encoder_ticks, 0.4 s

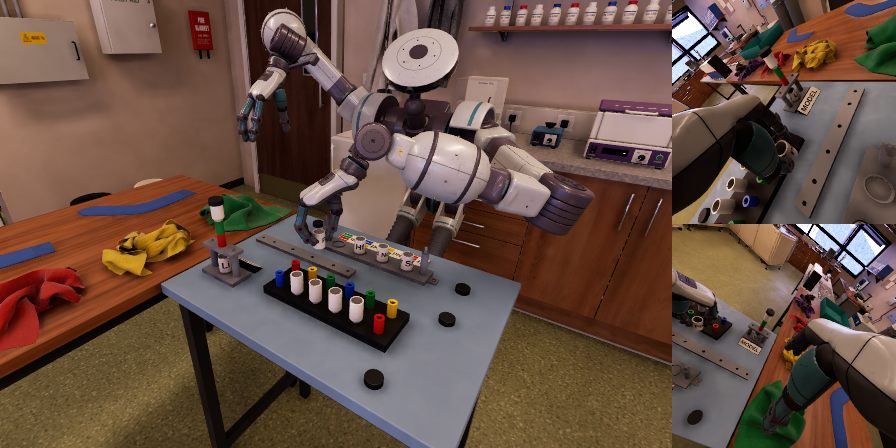R joints 20 134 37 119 102 -57 58, 658 -218 1152, 0 0 -100, 100 0 0, 119, tips 21 -14 152, 30 130 154, 6 130 155. L joints 118 42 -69 107 70 -74 29, 783 61 961, 2 0 -100, -82 57 -1, 21, tips 21 -37 153, 33 -79 154, 9 -77 155. Torso joints 285. Camera 1387 544 1374, -73 -52 -45, -59 81 1
2278,3575,2464,3407,3214,1396,2707,119,21,-14,152,30,130,154,6,130,155,3393,2524,1264,3260,2850,1207,2372,21,21,-37,153,33,-79,154,9,-77,155,285

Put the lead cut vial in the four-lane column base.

2278,3575,2464,3407,3213,1396,2707,119,21,-14,152,30,130,154,6,130,155,3367,2554,1250,3415,2805,1186,2497,7,22,-49,150,33,-75,153,8,-71,153,285
